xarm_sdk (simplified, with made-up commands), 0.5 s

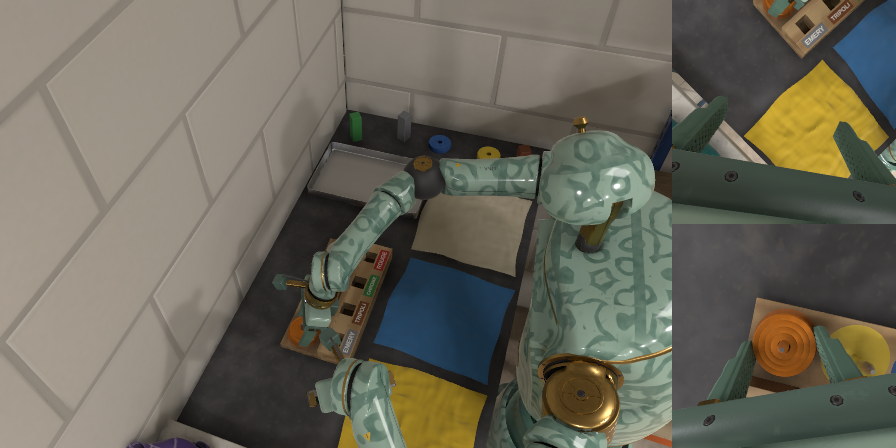R 614 63 839, 32 12 -94, 34 -94 0, 61. L 460 252 1009, 22 -37 -90, -87 -50 0, 110. Base. Camera 310 679 1987, 21 -61 -77, -96 -26 -5
right.set_servo_cartesian([613.8, 63.4, 838.7, -179.8, -19.9, 20.0])
right.set_gripper_position(469)
left.set_servo_cartesian([459.7, 251.5, 1008.8, -179.7, -25.7, -60.3])
left.set_gripper_position(850)
base.move(0.0, 0.0, 0.0)

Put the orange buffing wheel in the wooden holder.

right.set_servo_cartesian([614.0, 63.2, 834.7, -179.8, -19.9, 20.1])
right.set_gripper_position(584)
left.set_servo_cartesian([459.7, 251.3, 1008.8, -179.7, -25.7, -60.3])
